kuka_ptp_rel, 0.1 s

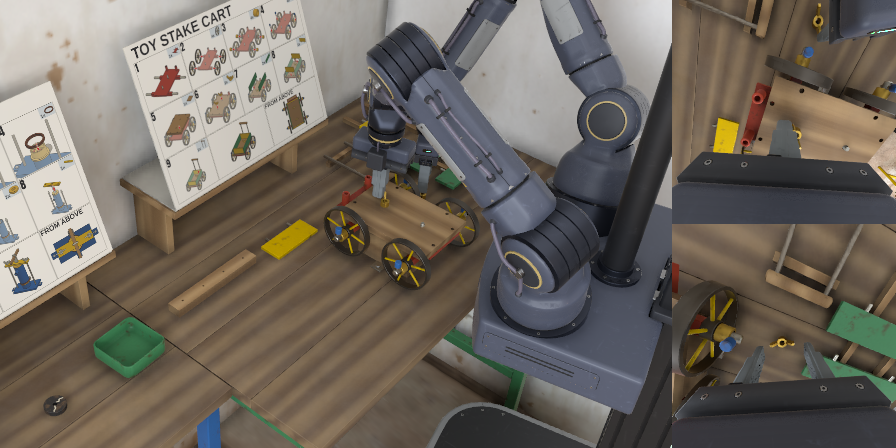R joints 6 43 1 117 -50 27 25, 399 -215 850, 0 0 -100, 26 -97 0, 56. L joints -21 58 18 92 -43 51 -23, 435 -53 910, 0 0 -100, -100 -4 0, 0. Torso joints 574. Base. Camera -66 1248 1967, 32 -70 -64, -89 -45 6

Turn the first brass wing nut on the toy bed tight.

L: PTP_REL {A1 -0.08, A2 -0.39, A3 0.32, A4 -0.29, A5 0.46, A6 0.86, A7 -0.34}
L: GRIP(36.0)
